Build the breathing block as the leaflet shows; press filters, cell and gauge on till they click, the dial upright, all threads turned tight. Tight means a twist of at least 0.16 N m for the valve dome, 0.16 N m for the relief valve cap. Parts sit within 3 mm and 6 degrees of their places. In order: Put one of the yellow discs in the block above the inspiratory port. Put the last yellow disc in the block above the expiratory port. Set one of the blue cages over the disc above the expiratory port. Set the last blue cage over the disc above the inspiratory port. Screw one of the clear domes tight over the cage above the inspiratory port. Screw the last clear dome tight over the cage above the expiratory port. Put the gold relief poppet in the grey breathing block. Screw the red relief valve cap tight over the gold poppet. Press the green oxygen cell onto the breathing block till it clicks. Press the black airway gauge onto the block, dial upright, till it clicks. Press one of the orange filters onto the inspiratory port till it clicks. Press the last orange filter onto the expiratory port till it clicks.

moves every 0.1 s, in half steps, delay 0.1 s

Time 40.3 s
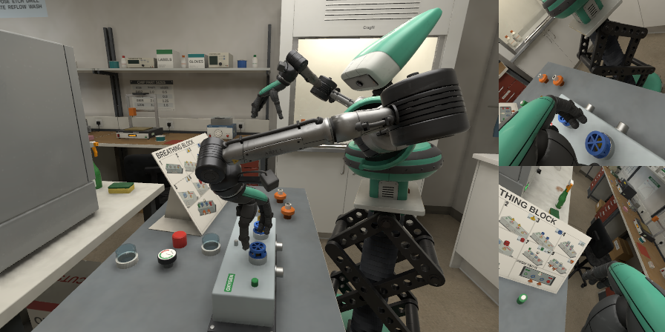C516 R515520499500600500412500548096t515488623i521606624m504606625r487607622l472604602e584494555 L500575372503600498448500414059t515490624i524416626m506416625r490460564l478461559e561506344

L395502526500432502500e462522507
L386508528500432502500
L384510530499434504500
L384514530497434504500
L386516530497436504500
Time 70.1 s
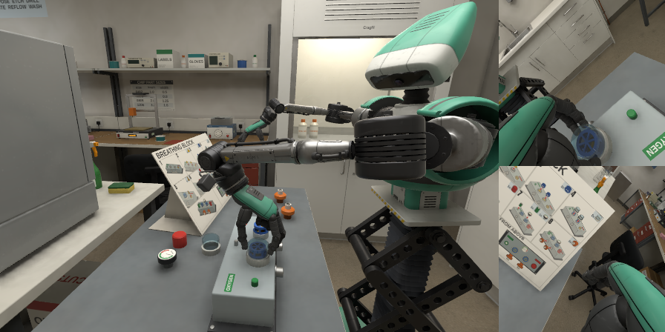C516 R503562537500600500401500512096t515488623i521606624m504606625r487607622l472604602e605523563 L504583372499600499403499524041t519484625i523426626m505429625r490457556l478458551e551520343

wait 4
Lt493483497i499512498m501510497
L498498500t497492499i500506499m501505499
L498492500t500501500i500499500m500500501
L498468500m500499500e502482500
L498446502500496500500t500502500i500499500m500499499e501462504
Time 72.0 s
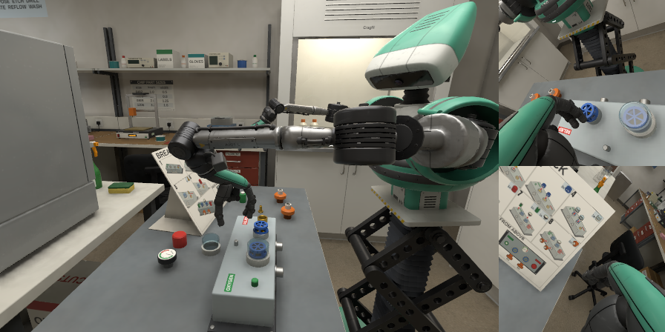C516 R502562537500600500401500512096t515488623i521606624m504606625r487607622l472604602e605523563 L488573388500600499423500436061t516491624i524415626m506416625r490460565l479461558e545518354

L451520551502426500500e503508496
L451522549502426502500
L454526548500426502500
L459528543500426500500
L466528536502434500500
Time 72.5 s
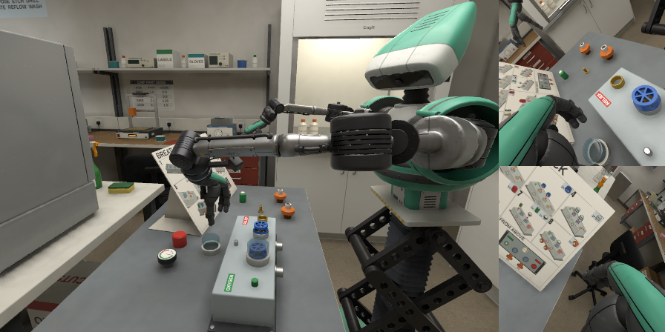C516 R502562537500600500401500512096t515488623i521606624m504606625r487607622l472604602e605523563 L476578400501600500478500403061t516491624i524415626m506416625r490460566l478461560e545520354

L474528527502446502500e508498481
L482528519500460502500e506494489
L489526512500472502500
L495518505
L500508502
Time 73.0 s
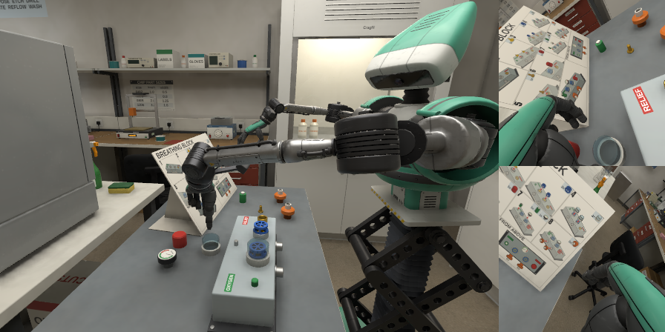C516 R502562537500600500401500512096t515488623i521606624m504606625r487607622l472604602e605523563 L469585407501600501521501402061t516491624i524415626m506416625r490460566l478461560e546521351

L500500500500500500500
hold
hold
L507516497
L509534496
L509552496
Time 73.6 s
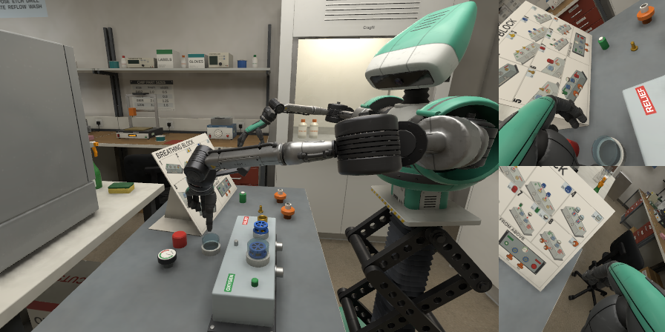C516 R502562537500600500401500512096t515488623i521606624m504606625r487607622l472604602e605523563 L470586407500600501522501403061t516491624i524415626m506416625r490460566l478461560e546521350

L504554499
L502550498
L502538500t499497500i500501499m500503500
L500526500t499495500i500503499m500505500e497508505
L502516500t500495500i500504500m500505500
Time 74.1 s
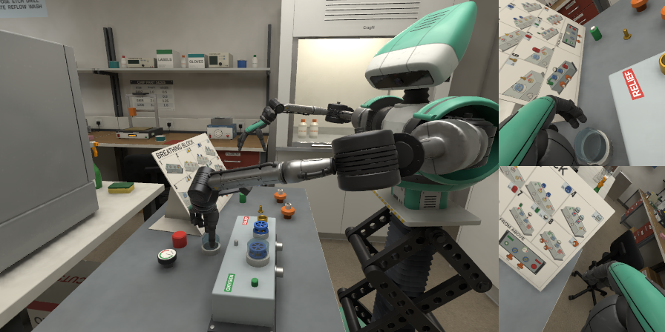C516 R502562537500600500401500512096t515488623i521606624m504606625r487607622l472604602e605523563 L471599406501600501522501403060t515491624i524416626m506416625r490460566l478461560e546527351

L500506500t500495500i500505500m500505500
Lt500496500i500505500m500505500
Lt500496500i500505500m500505500
Lt500496500i500505500m500505500
Lt500501500i500505500m500500499
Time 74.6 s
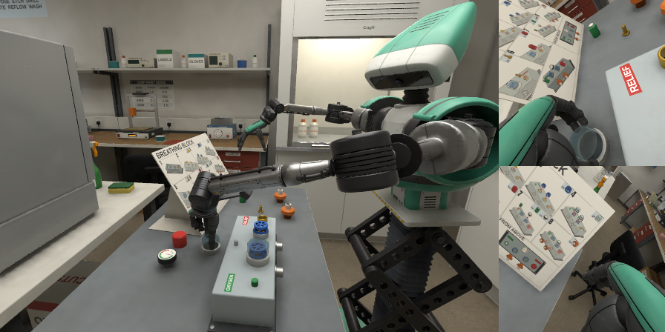C516 R502562537500600500401500512096t515488623i521606624m504606625r487607622l472604602e605523563 L471601407501600501522501403046t515484624i524423625m506424625r490460566l478461560e546528351

Li500505500m500499500
Lt500494499i500501500m500503499l501500499
Lt501485498i499503499m500507499r500500497l501500498
Lt502478496i499507498m500510497l501500497
Lt502479496i499509498m500510497r500500497
Lt501480496i499510498m500511497r500500497l501500497
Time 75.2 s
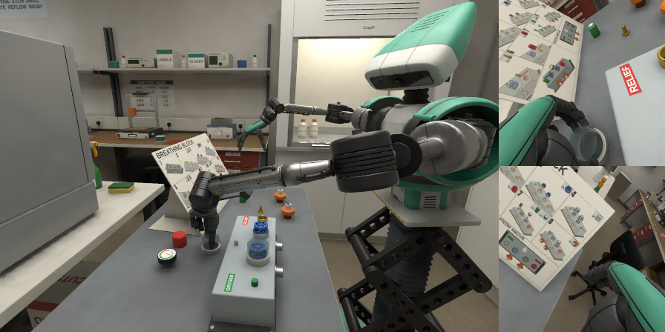C516 R502562537500600500401500512096t515488623i521606624m504606625r487607622l472604602e605523563 L471601407501600501522501402042t515482624i524425625m506425625r490460564l479461558e546528351

L498486500500496500500r500500497
L496460499500492500500r500500497l500500498
L493432494500476500500r500500497l500500498
L494414491500456500500e524434464
L506408483500438500500r500499497l500499498e539414451
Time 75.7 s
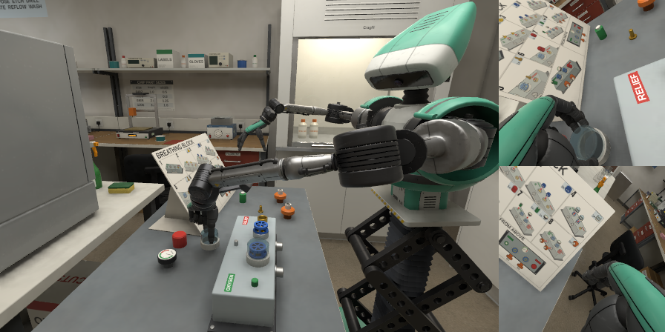C516 R502562537500600500401500512096t515488623i521606624m504606625r487607622l472604602e605523563 L470594406501600501529501404042t515482624i524426625m506425625r490460560l479461554e547524349

L527406479500430500500e557408442
L556418475500428498500e568424434
L578422475500432498500r499499499l500499499e580446428
L598442477500436498500e582480427
L604450480500440500500e577512430
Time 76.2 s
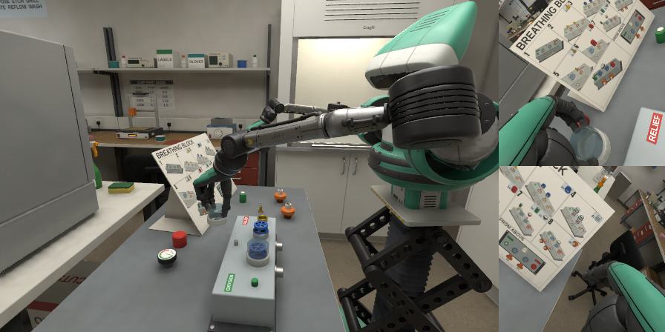C516 R502562537500600500401500512096t515488623i521606624m504606625r487607622l472604602e605523563 L479573401500600501576501435042t515482624i524426625m506426625r490459557l479460552e561505334

L602468480500446498500r500498499l500499499e567528442
L589484481498452498500
L568504487498464498500
L542524494498478498500e515522485
L521530496e504524493
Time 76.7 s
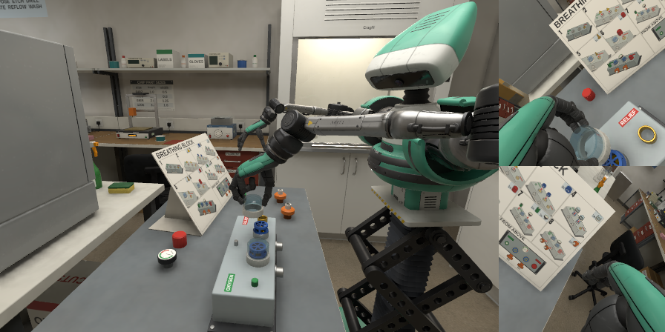C516 R503562537500600500401500512096t515488623i521606624m504606625r487607622l472604602e605523563 L502566397498600502596502472042t515482624i524426625m506426625r490457556l478458551e577509320

L509520498
hold
hold
hold
hold
L504502501
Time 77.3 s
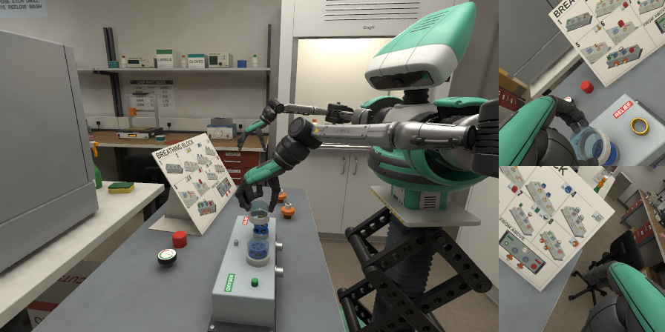C516 R502562537500600500401500512096t515488623i521606624m504606625r487607622l472604602e605523563 L504569396499600502597501476042t515482624i524426625m506426625r490457556l478458551e577512319

L508506502498500500500
L510508502
L506508501498498502500
L502510500
L502512500
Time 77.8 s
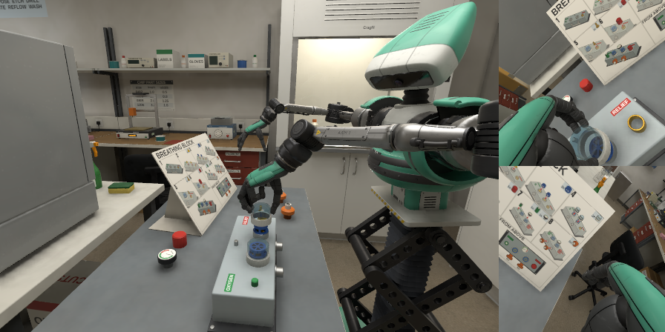C516 R502562537500600500401500512096t515488623i521606624m504606625r487607622l472604602e605523563 L506571396499600500597501477042t515482624i524426625m506426625r490457556l478458551e577513319

L500512500
L500512500
L500512500
L502512500
L502512500
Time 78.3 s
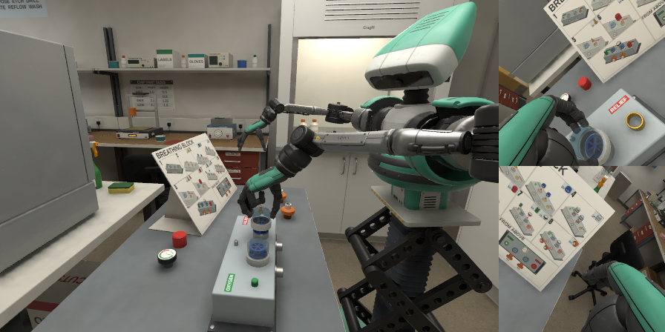C516 R502562537500600500401500512096t515488623i521606624m504606625r487607622l472604602e605523563 L506574396499600500597501477042t515482624i524426625m506426625r490457556l478458551e577513320

L500512500
L500510500
L500510500
L500512500
L500512500
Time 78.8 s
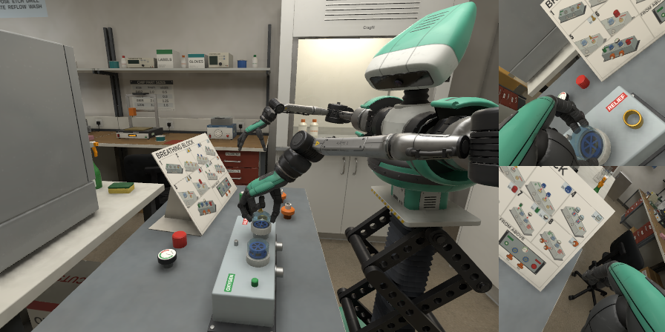C516 R502562537500600500401500512096t515488623i521606624m504606625r487607622l472604602e605523563 L506578397499600500597501477042t515482624i524426625m506426625r490457556l478458551e576514320

L500512500
L500510500
L500512500
L500510500
hold
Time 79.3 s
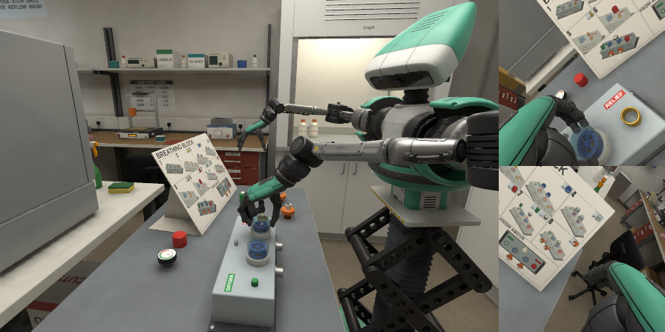C516 R502562537500600500401500512096t515488623i521606624m504606625r487607622l472604602e605523563 L506581397499600500597501477042t515482624i524426625m506426625r490457556l478458551e575515320

hold
L500502500500526500500
L502502500500552500500
L502502500500574498500
L502502500500582500500
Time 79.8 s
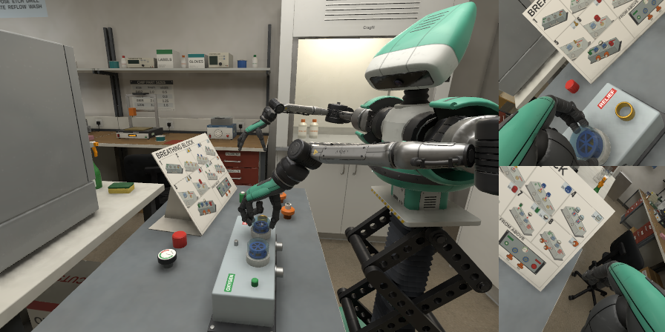C516 R502562537500600500401500512096t515488623i521606624m504606625r487607622l472604602e605523563 L506581397499600500590501456041t515482624i524426625m506426625r490457556l478458551e577516319

L502502500500586500500
L502500500500586500500
L500500500500586500500
L500500500502592500500e458500524
L500500500502602500500
